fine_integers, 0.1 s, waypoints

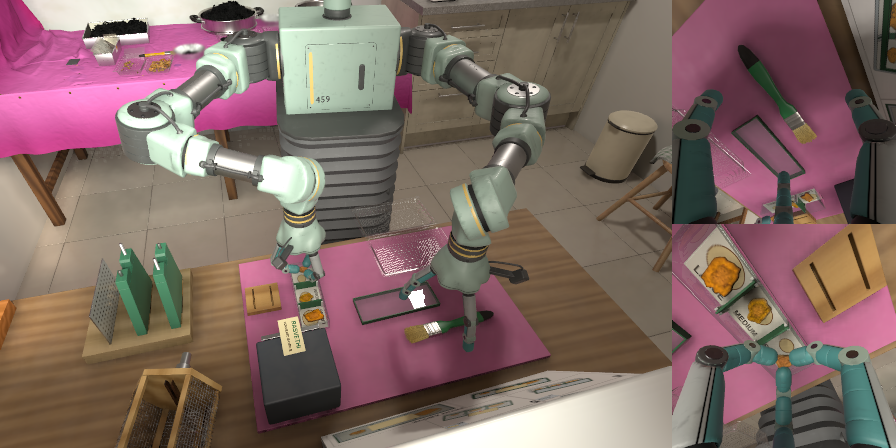R 479 -123 35, 0 0 -100, -85 -53 0, 15, tips 0 -16 132, 13 8 132, -14 7 132. L 628 137 79, -2 2 -100, 100 9 -2, 142, tips 0 82 147, 70 -41 147, -71 -41 147. Base. Camera 1051 -126 688, -73 9 -67, 12 99 1
47868,-12274,3548,27458,-15228,81,1525,0,-1648,13199,1288,772,13175,-1352,730,13233,62799,13703,7936,-20987,-23006,-15,14210,0,8186,14678,7042,-4104,14683,-7097,-4126,14681,0,0,0

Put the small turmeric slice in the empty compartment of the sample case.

47871,-12266,3549,27513,-15156,-11,126,0,-1524,13155,1088,772,13075,-1052,530,13033,62762,13581,7997,-21280,-22722,-11,13799,0,6986,14678,6342,-3704,14683,-6397,-3726,14681,24,-21,-2
